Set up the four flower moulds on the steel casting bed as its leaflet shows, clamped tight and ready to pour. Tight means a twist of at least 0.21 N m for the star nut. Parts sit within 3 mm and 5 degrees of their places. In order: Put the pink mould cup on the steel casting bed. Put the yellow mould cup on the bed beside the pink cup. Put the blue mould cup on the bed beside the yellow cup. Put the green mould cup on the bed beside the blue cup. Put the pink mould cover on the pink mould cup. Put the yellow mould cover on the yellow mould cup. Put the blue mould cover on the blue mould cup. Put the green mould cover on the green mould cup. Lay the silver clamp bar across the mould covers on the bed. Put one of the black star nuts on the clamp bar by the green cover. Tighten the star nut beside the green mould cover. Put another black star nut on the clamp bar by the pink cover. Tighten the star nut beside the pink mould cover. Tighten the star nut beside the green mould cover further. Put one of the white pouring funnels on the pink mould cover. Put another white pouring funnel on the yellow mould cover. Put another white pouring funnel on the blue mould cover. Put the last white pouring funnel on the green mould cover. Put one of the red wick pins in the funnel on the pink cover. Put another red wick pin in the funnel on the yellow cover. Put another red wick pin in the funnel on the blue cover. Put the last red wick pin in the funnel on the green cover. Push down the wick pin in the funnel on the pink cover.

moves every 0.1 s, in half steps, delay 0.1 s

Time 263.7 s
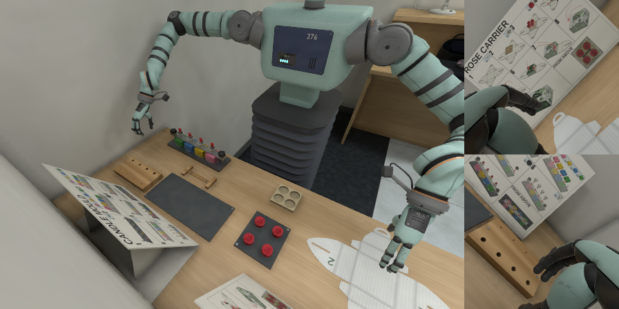C543 R404631431500600500442500419039t512514605i520565606m505565606e441548509 L585624302500600500556500583080t513510603i518411604m503411605e657586365

hold
hold
hold
hold
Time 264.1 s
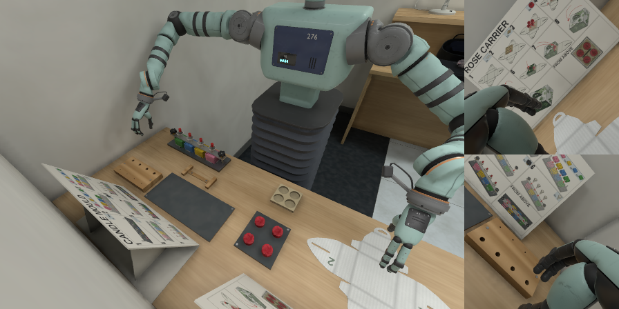C543 R404631431500600500442500419039t512514605i520565606m505565606e441548509 L586624302500600500556500583080t513510603i518411604m503411605e657586365

hold
hold
hold
hold
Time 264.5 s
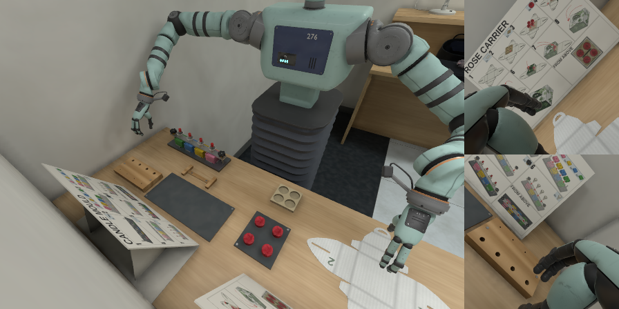C543 R404631431500600500442500419039t512514605i520565606m505565606e441548509 L585624302500600500556500583080t513510603i518411604m503411605e657586365

done
